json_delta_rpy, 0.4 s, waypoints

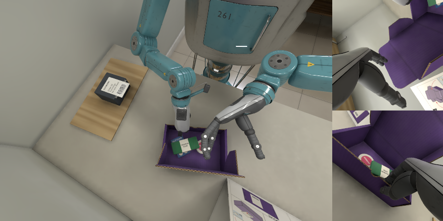R 489 -69 59, 1 1 -100, 97 24 1, 0, tips 15 38 124, 21 49 125, 4 50 124. L 568 73 284, 93 31 -20, -32 95 1, 96, tips 15 12 123, 21 -105 124, 4 -106 125. Base. Camera 641 -24 657, -31 -22 -93, -35 93 -10

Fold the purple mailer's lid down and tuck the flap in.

{"right": {"position": {"x": -1.9, "y": 0.1, "z": -9.9}, "rotation": {"roll": -0.2, "pitch": 0.6, "yaw": 0.1}, "thumb": {"thumb_x": 3.9, "thumb_y": 30.4, "thumb_z": -15.2}, "index": {"index_x": -3.4, "index_y": -21.6, "index_z": -11.7}, "middle": {"middle_x": 0.8, "middle_y": -7.5, "middle_z": -4.2}}, "left": {"position": {"x": 52.2, "y": 14.9, "z": 29.8}, "rotation": {"roll": 3.2, "pitch": -8.6, "yaw": 3.0}, "thumb": {"thumb_x": -0.2, "thumb_y": -0.5, "thumb_z": 0.4}, "index": {"index_x": -0.1, "index_y": -0.4, "index_z": 0.2}}}
